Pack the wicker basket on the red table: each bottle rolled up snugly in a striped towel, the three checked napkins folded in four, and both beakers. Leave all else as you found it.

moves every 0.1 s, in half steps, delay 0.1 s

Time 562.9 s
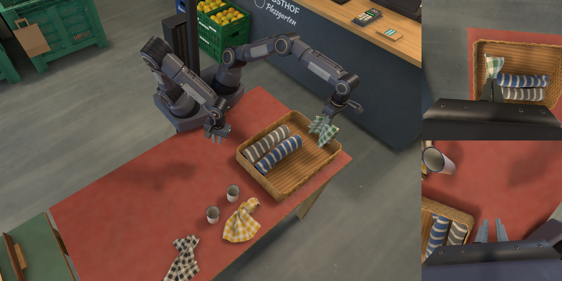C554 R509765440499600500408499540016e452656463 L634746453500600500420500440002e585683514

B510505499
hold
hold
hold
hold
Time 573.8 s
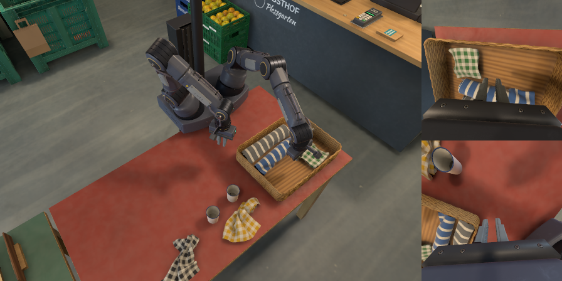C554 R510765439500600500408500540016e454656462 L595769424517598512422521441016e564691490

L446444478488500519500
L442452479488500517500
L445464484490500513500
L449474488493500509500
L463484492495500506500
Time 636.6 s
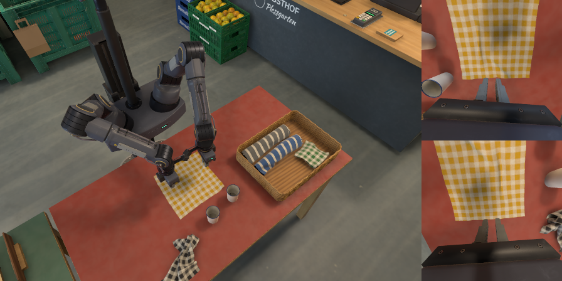C554 R452780396501600500557499418016e386679405 L489779422500600499449501586016e477670482

R492500513 L489500509502488498500
R495500508
hold
R500498502
hold
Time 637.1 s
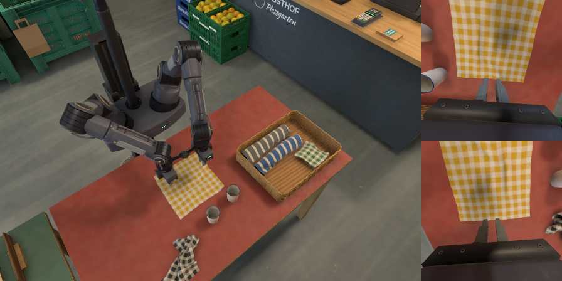C554 R451780398501600500557500418016e385678406 L487779423500600500443500582016e475669481

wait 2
R500504502500500500520 L500504502500500500520
R500510500 L500510502
R500518500 L500518502
R498524500 L502524502
R498530498 L502532504498498500500
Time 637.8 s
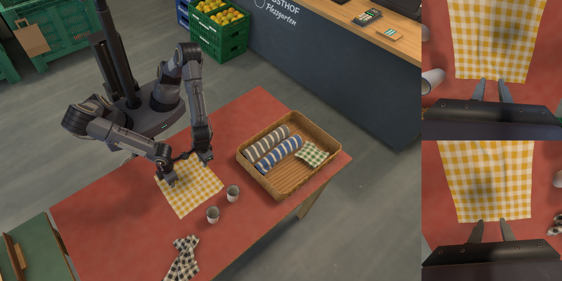C554 R451784398501600500557500418036e387680404 L488783423500600501443500582036e476671479

R498536498500498502500 L502538504
R498540498 L504540504
R500538498 L504540502
R500532496e508524485 L504534502
R498526498 L502526502
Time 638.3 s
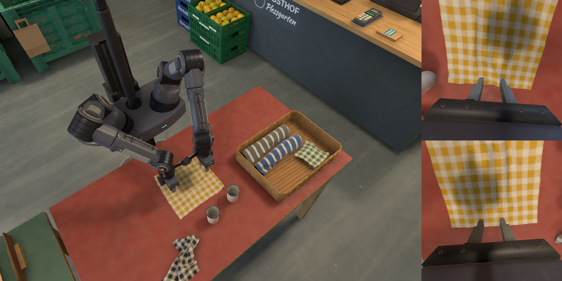C554 R451793397499600500558500419036e390685402 L489793424500600500442500581036e478675475

R498520500 L502518504500498500500
R500512502500498500500 L500512504
R500504502 L500506502
hold
hold
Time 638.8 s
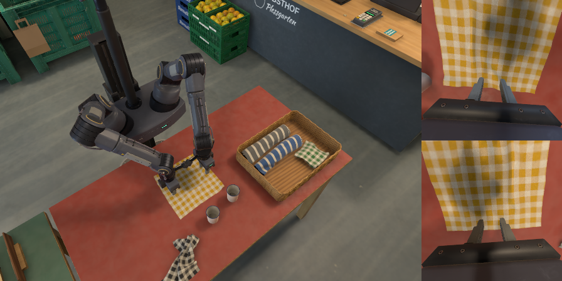C554 R451797397500600500559500419036e391688400 L489797424500600500441500581036e479678473

hold
hold
hold
L500498502
L502498502
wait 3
R500502502 L498502502
R500506502 L498506502
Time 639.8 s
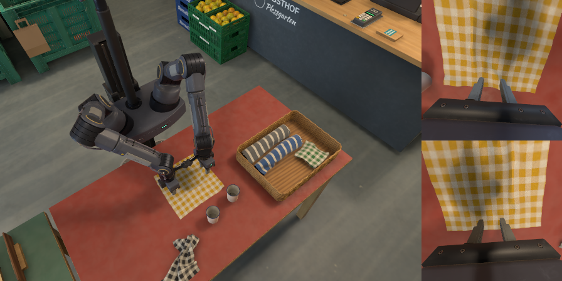C554 R451797397500600500559500419036e391688400 L489797424500600500441500581036e479678473

R500512500 L498514502
R498518500 L500518502
R498520502 L500520502
R500518502498502498500 L498518502
R500514502 L498514502
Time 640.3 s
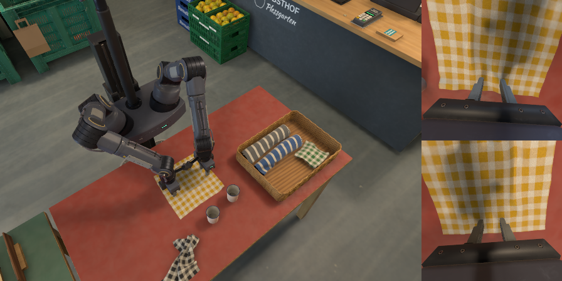C554 R451802396500600500558500419036e393691399 L489802424500600500441500581036e479681471

R500508502500500500500 L500508502
R500504502
L498500502
R498498502
hold
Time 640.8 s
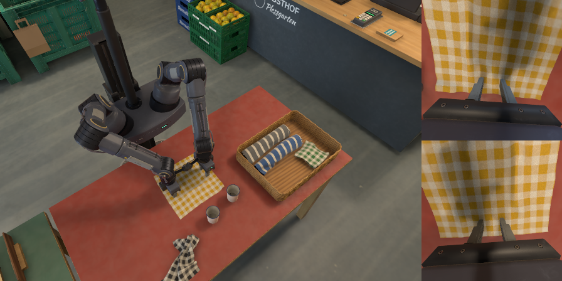C554 R451804397500600500558500419036e394691399 L489804424500600500441500581036e480682470

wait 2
R500500500 L500500500
R500502500 L500502500
R500506502 L500506502
R500506502 L500506502
R498508502 L500508502
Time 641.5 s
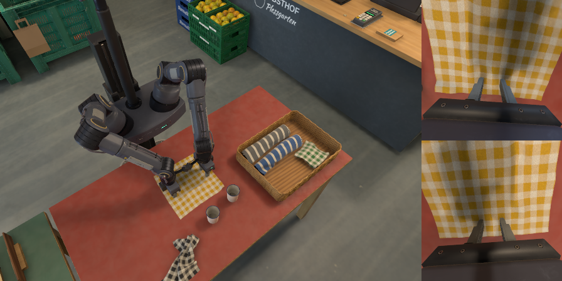C554 R451804396500600500558500419036e394692399 L489804424500600500441500581036e480682470

hold
hold
hold
R498506502500500500494 L500506502500500502494
hold
R498506502500500500494 L500506502498500500494
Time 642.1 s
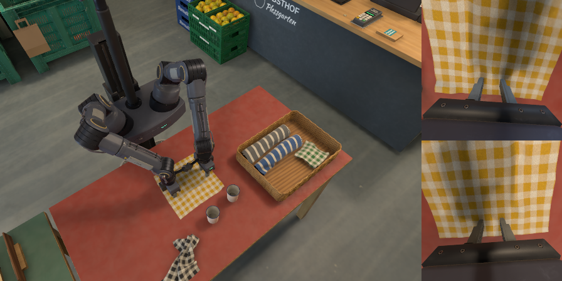C554 R451804396500600500558500419036e394692399 L489804424499600500441500581036e480683470

R498504502500500500494 L500504504500500500504
L500504504500500500504
R498506502500500500494 L500506504500500500504
L498506504500500500504
R498504502500500500494 L500504502500500500504
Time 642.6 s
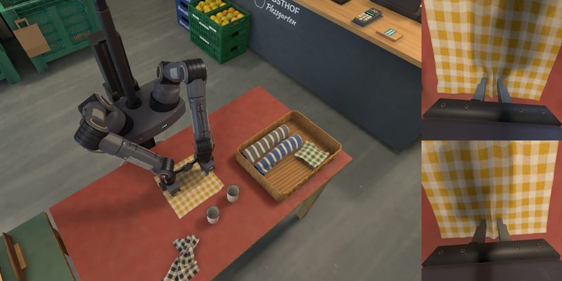C554 R451804396500600500558500419024e394692399 L489804424500600500441500581019e480682470

L500506502500500500504
R498506502 L500506502500500500504
L498506504500500500504
L498504504500500500504
R498506502500500500494 L500506504500500500504
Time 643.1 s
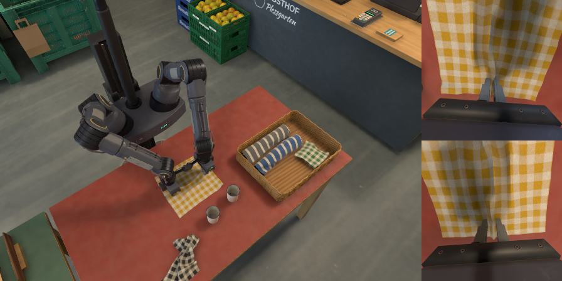C554 R451804396500600500558500419019e394692399 L489804424500600500441500581006e480682470

L500506502500500500504
R498504502500500500496 L500506502500500500504
hold
R498506502500500500497
L500504502
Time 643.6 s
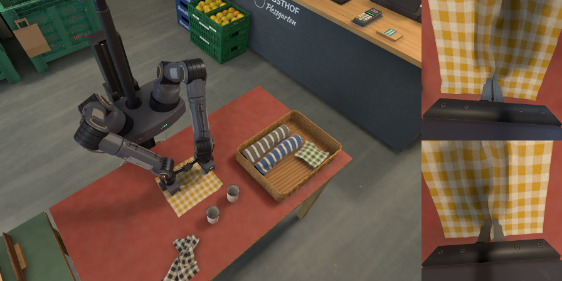C554 R451804396501600500558500419003e394692399 L489804424500600500441500581002e480682470

R498506504500500500497
L500506502
hold
R498506504500500502504
hold
hold
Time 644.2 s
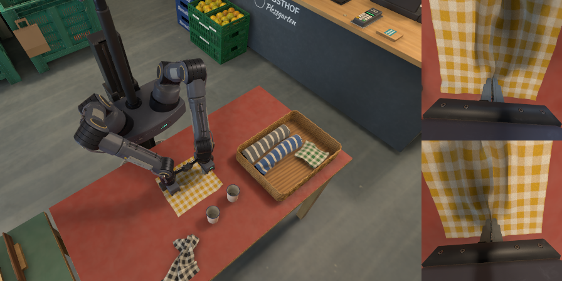C554 R451804396500600499558499419002e394692399 L489804424500600500441500581002e480682470

hold
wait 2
R498500504 L500502502
R498494504 L498494504
R498484504 L498484504
R498472504 L498472504
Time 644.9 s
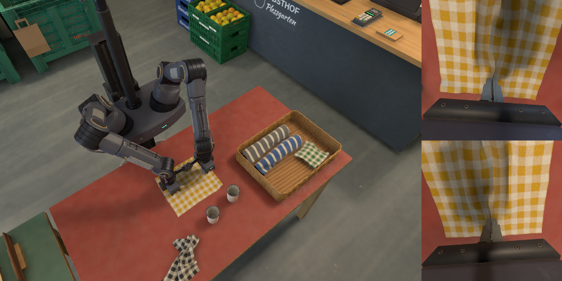C554 R451803396500600500558500419002e394691399 L489803424500600500441500581002e480681471

R497462506 L497464506
R497458506 L495458506
R495458506502500500500 L495458506
R495458506 L495458506
R495458508 L495458508502500500500
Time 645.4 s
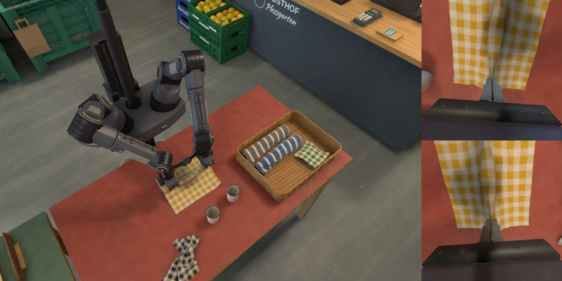C554 R450792397500600501558500419002e389684402 L488792425500600500441500581002e478675477

R493458509 L493458511
R490460513502498502500 L490460513502500502500
R490462515504498502500 L488460515504500502500
R488462517504498502500 L488462517504498502500
R486462519504500502500 L488462519504498502500
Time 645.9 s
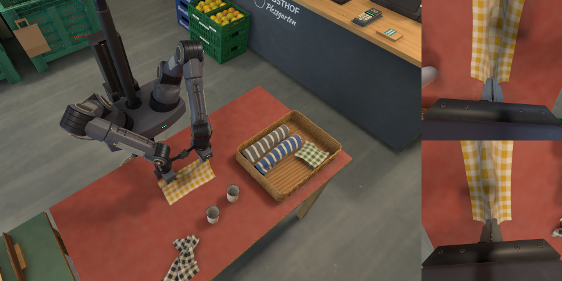C554 R448781401499600502559503420002e384678405 L486781429498600502441497581002e477668483

R486462519504500502500 L486462521506498505500
R486462519506498505500 L486464521
R483468522506498505500 L483468522506500505500
R483470524508500505500 L481470524508500505500
R483476524508500505500 L483476524508500505500
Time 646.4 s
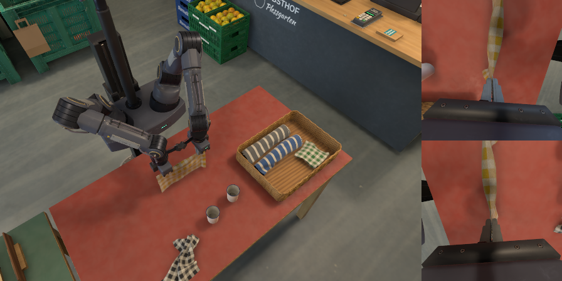C554 R444772406495600507560509420002e379674408 L481772434494600507440491580002e475664490

R483482522506500505500 L483482522506500505500
R488490519506500505500 L488490517506500505500
R491492511 L493492511
R495496506 L495496508
hold
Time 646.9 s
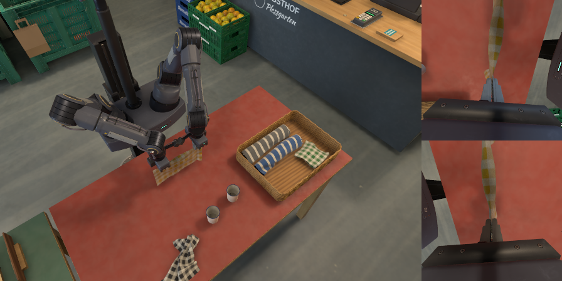C554 R441769410492599511559514421002e378672409 L479769438492599511441486579002e475662493

hold
hold
hold
hold
hold
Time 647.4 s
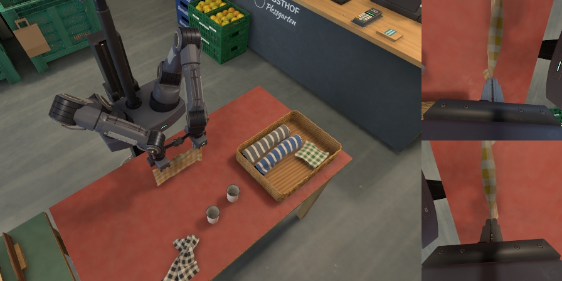C554 R441769410492599511559514421002e378672409 L479769438492599511441486579002e475662493

hold
hold
hold
hold
hold
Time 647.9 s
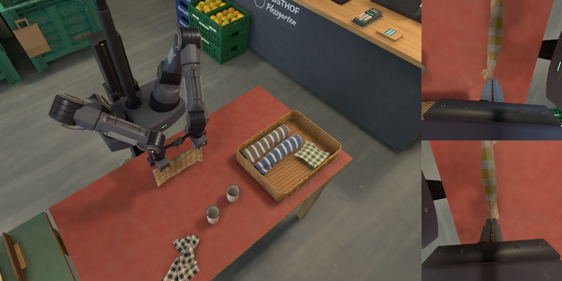C554 R441769410492599511559514421002e378672409 L479769438492599511441486579002e475662493

hold
hold
R500502500502500502500 L500502500504500502500
R502506498506500505500 L502506498506500503500
R504512496508500505500 L505512494508500505500
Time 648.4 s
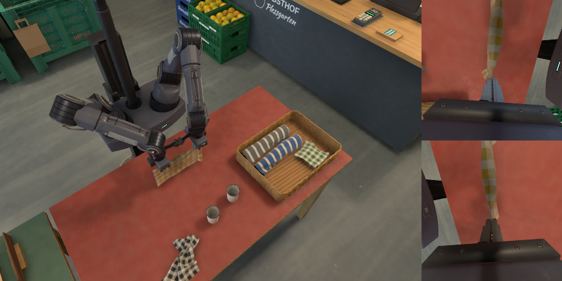C554 R441770410490599513559516421002e379673408 L479770438490599513441484579002e476663491

R505518492507500507500 L505516492509500507500
R507520489509500507500 L507520491509500507500
R511522489509500507500 L510522487509500507500
R512524487507500507500 L512524485509500507500
R512524485508500505500 L512524485508500505500
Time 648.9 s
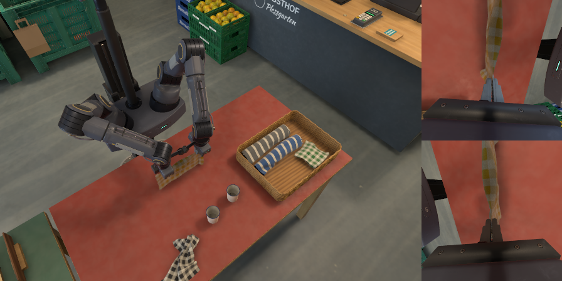C554 R444776406484596521558527423002e385681403 L481776434484596522442473577002e479671482

R512524483508500505500 L512524485506500505500
R512524483506500505500 L512524483506500505500
R514522485506500505500 L514524485506500505500
R514524483 L512524485506500503500
R512524483504500502500 L512524483504500502500
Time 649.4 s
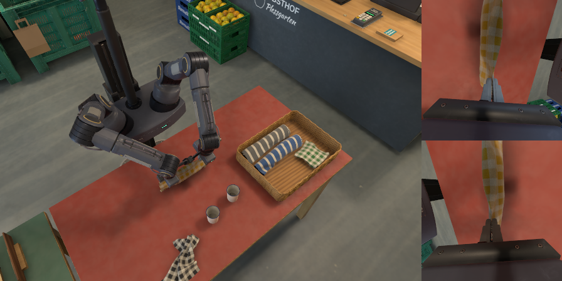C554 R448783401480594527556534425002e392690399 L485783430480594528444466575002e483680474

R512524483506500503500 L512524483504500502500
R512524483506500505500e522544484 L514524483504498504500
R512524483504500504500 L514524483504498504500
R514524483504500502500 L514524485504500502500
R514522483504500502500 L512524483504502502500
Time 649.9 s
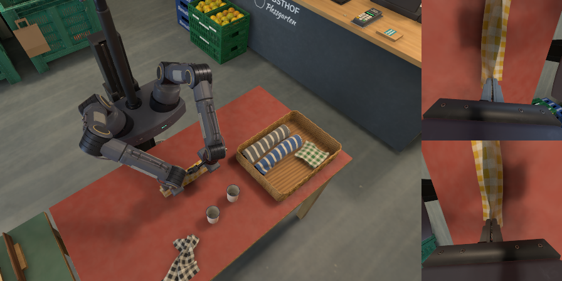C554 R451790396477592531555539426002e398700396 L489790424476592531444461573002e486689468

R514522483504500502500 L514522483504500502500
R514522481502500502500 L514522481504500502500
R514522481502500502500 L514522481504500502500
R514520481504500502500 L514520481504500502500
R514520479504500502500 L514518481504500502500
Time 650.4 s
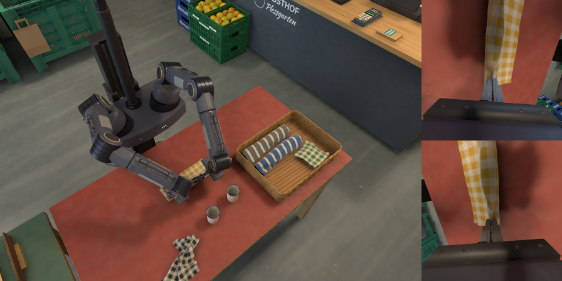C554 R455795391474590534554543428002e403707395 L493795419474590535446457572002e487699463

R514518479502500502500 L514518479
R514516479502500502500 L516518480502500502500
R516516480 L516516480
R516514482 L514514481
R512510483 L512510483
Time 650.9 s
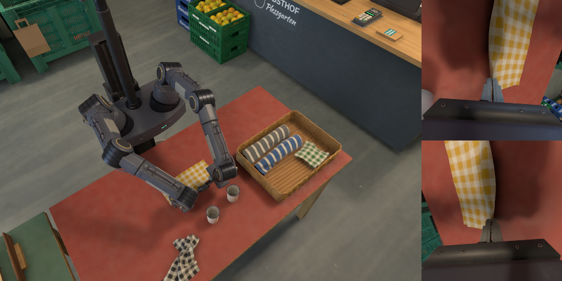C554 R460801385473589536553545429002e411719397 L498801413472589537447454571002e488714457

R508506487 L509506489
R505502494 L505502494
R502500500
R500500502 L500500502
hold
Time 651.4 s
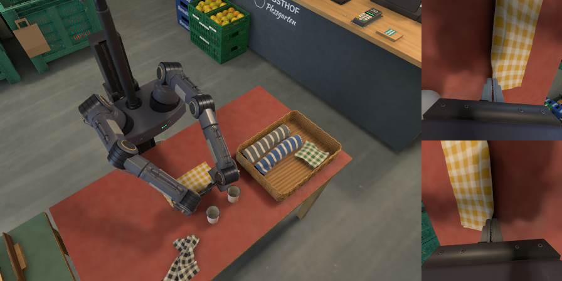C554 R462802382473589536553545429002e413722398 L499802411473589536446454571002e488718456

hold
R498498502500500500514 L498498502500500500514
hold
hold
hold
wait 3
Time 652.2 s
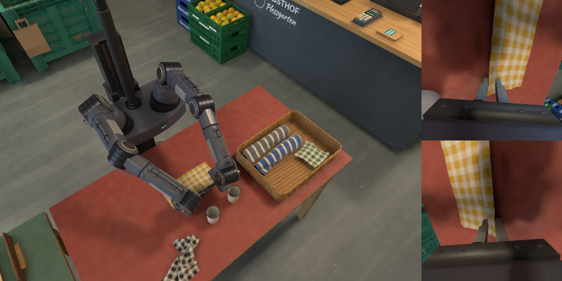C554 R462802382473589536553545429016e413723398 L499802411473589536446454571016e488718456

hold
R500496500 L500498502496500498500
R502494498498500498500 L500496502492500495500
R504490496494500495500 L500492500489500491500
R505486494491500493500 L500488500483500486500
R505480492487500490500 L500482500480498484500e488432517
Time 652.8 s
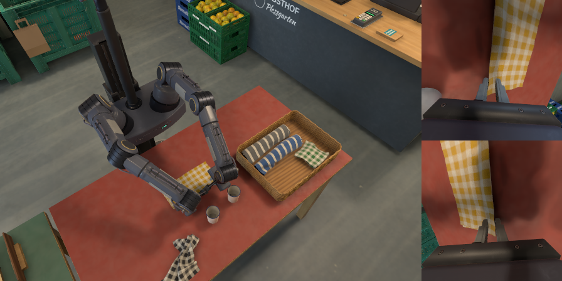C554 R463801382474590535554543428016e413721398 L499801410476592532445460573016e488713458

R507472489483502488500 L500474500478498483500
R507466489481504488500 L500464498479498486500
R505462491481506488500 L500460500483494486500
R501460488481508488500 L496462500487490488500
R494460485483512490500 L492464501489486489500
